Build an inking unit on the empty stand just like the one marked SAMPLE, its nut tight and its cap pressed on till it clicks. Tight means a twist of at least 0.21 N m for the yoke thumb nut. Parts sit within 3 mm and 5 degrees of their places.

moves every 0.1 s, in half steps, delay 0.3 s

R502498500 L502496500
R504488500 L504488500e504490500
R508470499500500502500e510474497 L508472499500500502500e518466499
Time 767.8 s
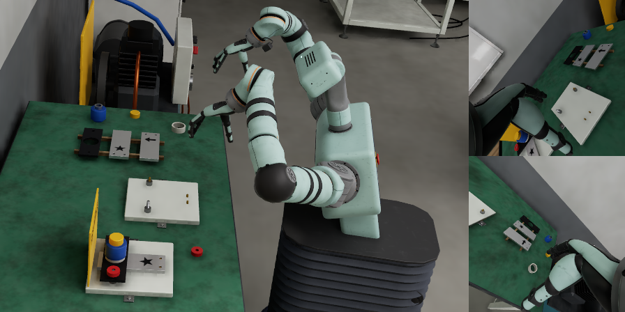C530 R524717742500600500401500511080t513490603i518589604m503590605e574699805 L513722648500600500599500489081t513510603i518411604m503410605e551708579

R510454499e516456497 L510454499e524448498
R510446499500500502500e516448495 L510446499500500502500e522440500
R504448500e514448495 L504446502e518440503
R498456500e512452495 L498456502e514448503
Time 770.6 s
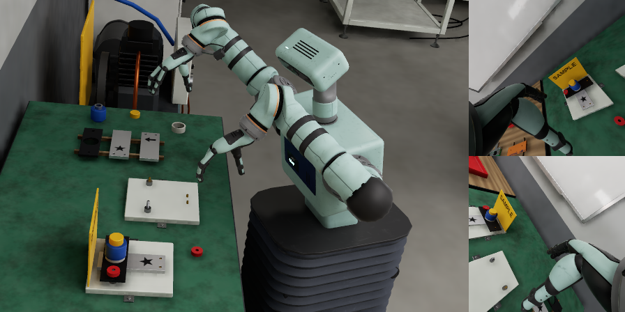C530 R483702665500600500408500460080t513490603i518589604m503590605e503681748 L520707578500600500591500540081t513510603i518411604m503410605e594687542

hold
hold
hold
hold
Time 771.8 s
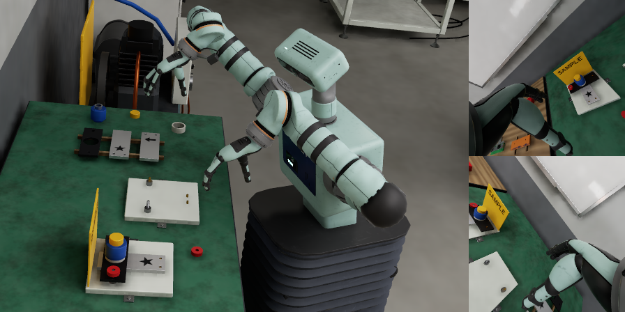C530 R480704667500600500403500476080t513493604i518585605m503586605e499681745 L524707571500600500591500542081t513510603i518411604m503410605e601689539

R470538554502574500500t500504500i500497500e503488490 L550504418
R470538554502574500500t500508501i500494501m500497500e509480491 L548504420
R468536555502574502500t500498500i500501500m500499500e513472487 L543502428
R468536555502574502500e509476485 L536502441
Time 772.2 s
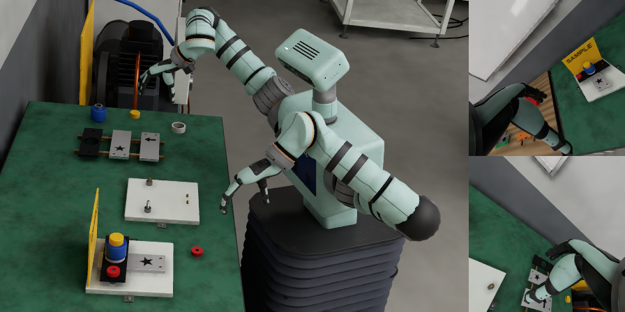C530 R473713678500600500404500529072t513498605i518582606m503584605e500680746 L535709553499600500591500542081t513510603i518411604m503410605e619694539

R470536556500574500500e501486484 L527500458
R470538556500574500500e493498485 L518500473
R468536557502574502500e490500481 L509498487
R468538555502574502500
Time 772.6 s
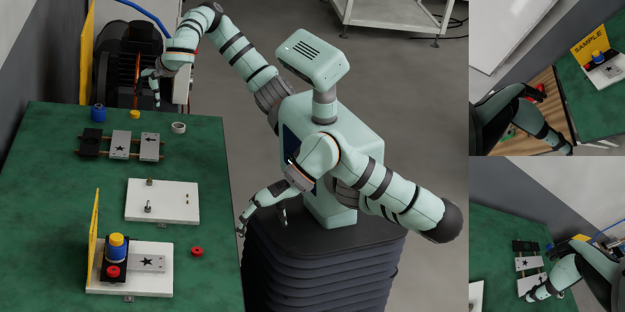C530 R467722690500600500435500576072t513498605i518582606m503582605e503676744 L543710537500600500591500542081t513510603i518411604m503410605e632696542

R470538552500574500500
R472540552500574500500
R474544552502572502500
R474546550502572502500
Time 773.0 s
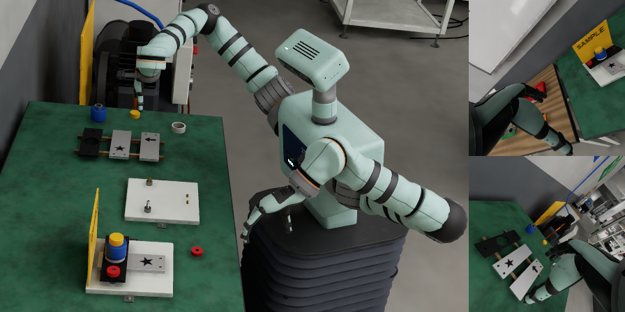C530 R459730701500600500486500599073t513496605i518583606m503582605e501676741 L545711535500600500591500542081t513510603i518411604m503410605e634696543

R476548546500572500500 L502496502
R477552542500572500500
R479556538500572502500
R483558535500572502500
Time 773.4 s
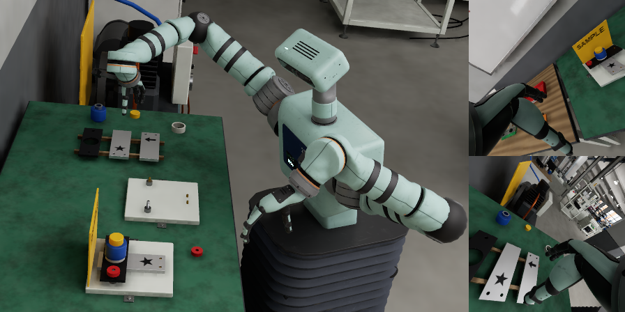C530 R453741712500600500541500591073t513496605i518583606m503582605e496683741 L545710535500600500591500542081t513510603i518411604m503410605e634696543

R488560529500572502500
R490562523500570500500
R493558517500562500500
R499550508500552502500
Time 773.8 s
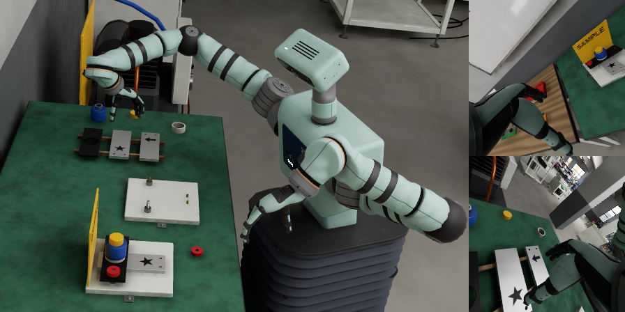C530 R448754720501600500584499555073t513496605i518583606m503582605e491694741 L545710535500600500591500542081t513510603i518411604m503410605e634696543

R500536504500536502500
R502524504498520502500
R504512502498508502500
hold
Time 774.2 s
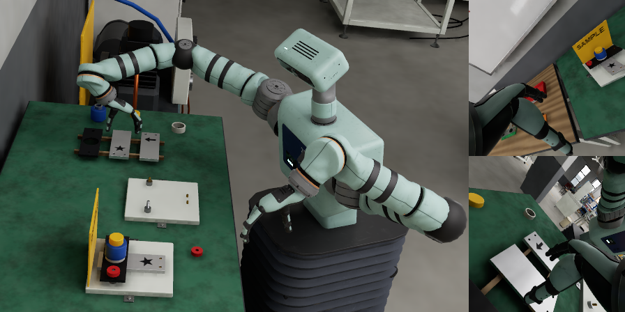C530 R447767723501600501599499514073t513496605i518583606m503582605e488707744 L545710535500600500591500542081t513510603i518411604m503410605e634696543

R502498500
hold
hold
hold
R504494502 L502496502
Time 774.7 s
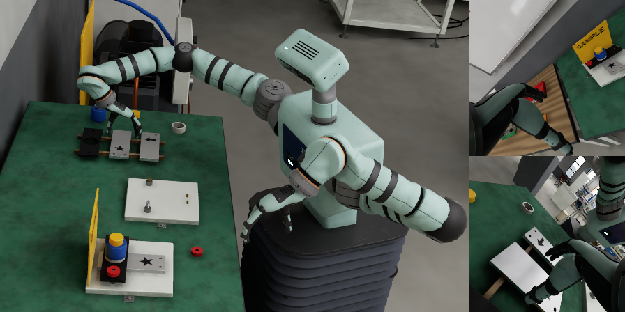C530 R447769723500600500600500508073t513496605i518583606m503582605e488710746 L545710535500600500591500542081t513510603i518411604m503410605e634696543

L504494502
hold
R502496500
hold
hold
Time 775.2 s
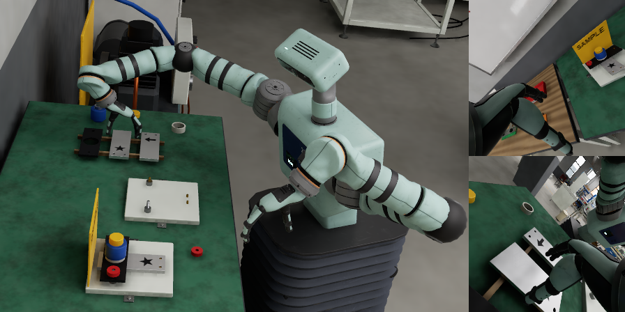C530 R447769723500600500600500508073t513496605i518583606m503582605e489710746 L545710535500600500591500542081t513510603i518411604m503410605e634696543

R500512496
R497526490
R497530492
R500528496500500500500
R502520500
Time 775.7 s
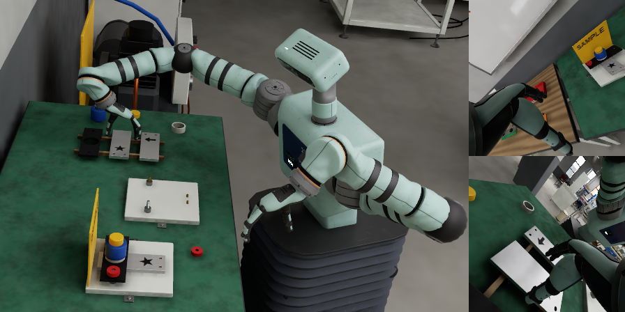C530 R447771722500600500600500508073t513496605i518583606m503582605e488710745 L545710535500600500591500542081t513510603i518411604m503410605e634696543

R504510502
R504504502
hold
hold
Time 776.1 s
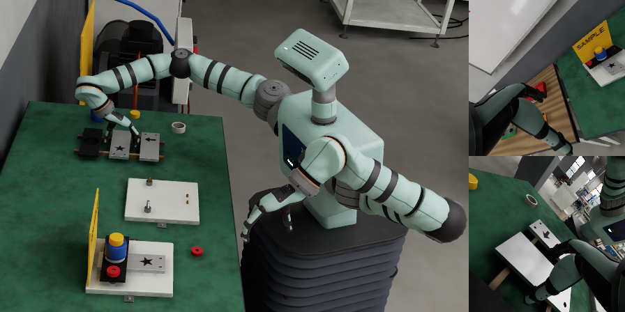C530 R446777721500600500600500508073t513496605i518583606m503582605e487714744 L545710535500600500591500542081t513510603i518411604m503410605e634696543

R502496500
Rt500501500i500499500m500497500
Rt500507500i500493500m500492500
Rt500510500i500490500m500488500
Rt500509499i500490499m500490500
Rt500508499i500497499m500495500
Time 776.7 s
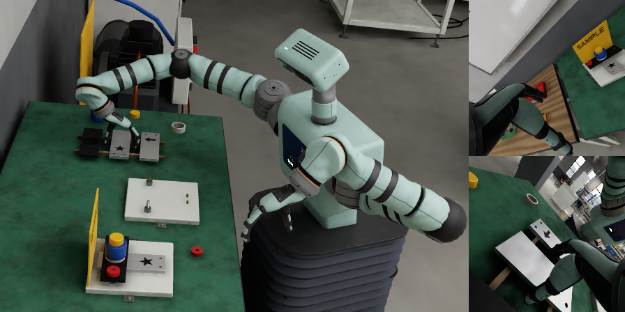C530 R446777721500600500600500508071t513497605i518582606m503581605e487715744 L545710535500600500591500542081t513510603i518411604m503410605e634696543

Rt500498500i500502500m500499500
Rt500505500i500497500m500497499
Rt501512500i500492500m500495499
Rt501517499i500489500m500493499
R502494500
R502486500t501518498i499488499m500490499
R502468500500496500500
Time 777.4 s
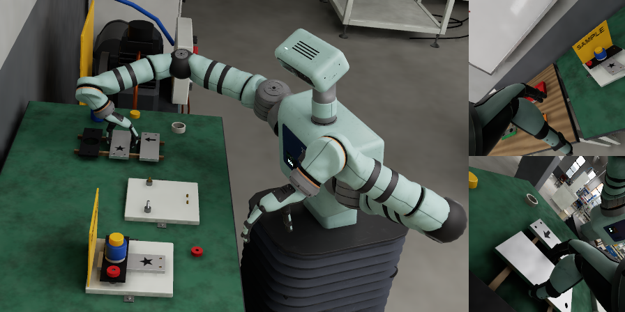C530 R446777721500600500600500508054t513506605i518572605m503573605e487715744 L545710535500600500591500542081t513510603i518411604m503410605e634696543

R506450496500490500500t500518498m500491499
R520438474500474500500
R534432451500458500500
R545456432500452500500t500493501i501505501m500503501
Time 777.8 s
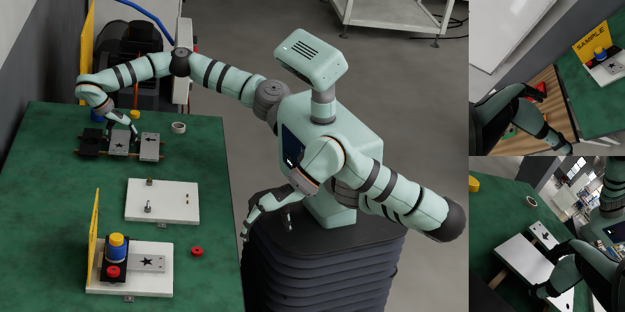C530 R446774721500600500599500510053t513506605i517571605m503571605e487713744 L544710535500600500591500542081t513510603i518411604m503410605e634696543

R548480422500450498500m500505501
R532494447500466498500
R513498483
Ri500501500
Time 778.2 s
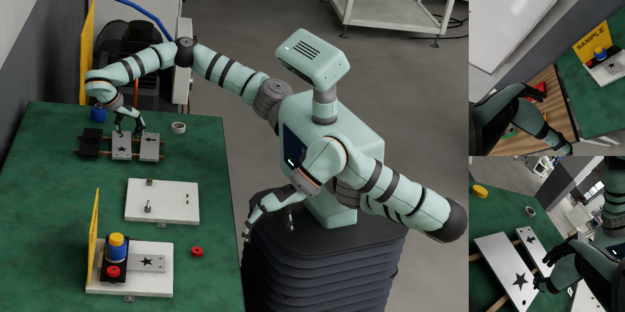C530 R453763709500600500591500540035t513518604i517564605m503566605e488704742 L545710535500600500591500542081t513510603i518411604m503410605e635696543

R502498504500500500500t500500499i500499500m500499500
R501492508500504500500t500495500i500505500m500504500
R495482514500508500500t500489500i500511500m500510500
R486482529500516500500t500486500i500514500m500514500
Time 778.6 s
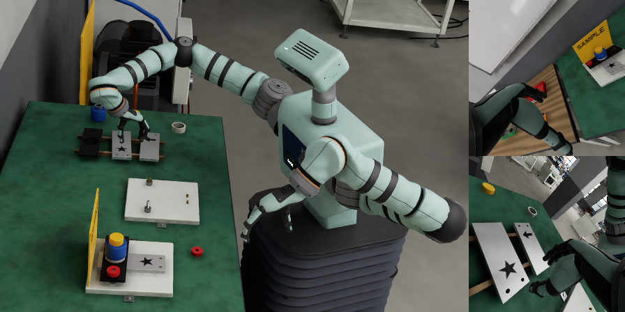C530 R456763705500600500587500550045t513511605i518568606m503569605e487703740 L545710535500600500591500542081t513510603i518411604m503410605e634696543

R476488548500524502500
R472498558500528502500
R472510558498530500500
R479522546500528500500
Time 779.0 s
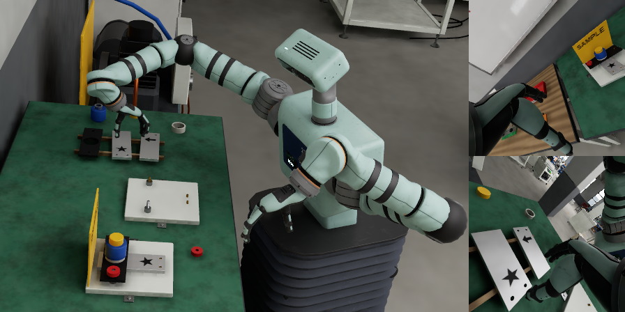C530 R453760709500600500591500541068t513499605i518580606m503580605e488702741 L545710535500600500591500542081t513510603i518411604m503410605e634696543

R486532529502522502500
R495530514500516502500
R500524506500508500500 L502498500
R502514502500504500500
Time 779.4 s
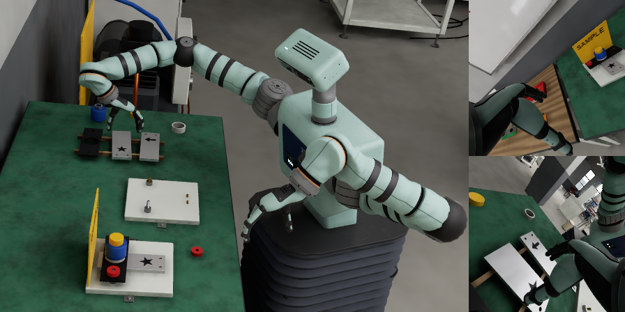C530 R448764720500600500598500521074t513496604i518583606m503583605e489705744 L545710535500600500591500542081t513510603i518411604m503410605e634696543

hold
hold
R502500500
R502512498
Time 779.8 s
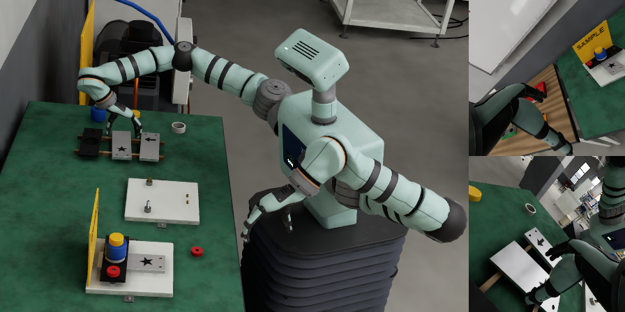C530 R447769721500600500599500515074t513496604i518583606m503583605e488709745 L545710535500600500591500542081t513510603i518411604m503410605e634696543

R502524496
R500530498
R500528500
R502520502
